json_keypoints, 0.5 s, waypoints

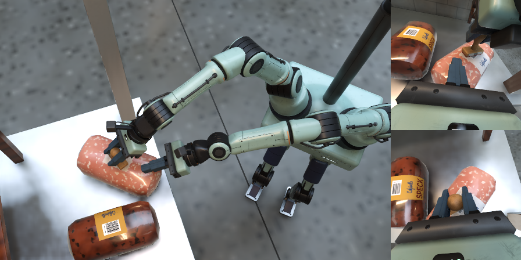R 480 -526 1139, 51 -47 -72, -68 -73 -1, 29. L 461 -426 1111, 59 -76 -29, -79 -61 0, 0. Camera 785 -131 2323, -38 -17 -91, -43 90 2
{"right": {"points": [419.4, -469.9, 1226.0, 497.1, -507.8, 1139.3, 463.8, -543.8, 1139.0]}, "left": {"points": [390.3, -335.1, 1146.2, 452.8, -431.9, 1111.2, 468.6, -419.6, 1111.1]}}

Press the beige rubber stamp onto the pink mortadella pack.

{"right": {"points": [420.0, -471.1, 1230.8, 511.2, -495.1, 1144.9, 453.1, -558.9, 1144.5]}, "left": {"points": [391.8, -336.7, 1140.8, 454.1, -432.8, 1103.3, 469.8, -420.5, 1103.3]}}
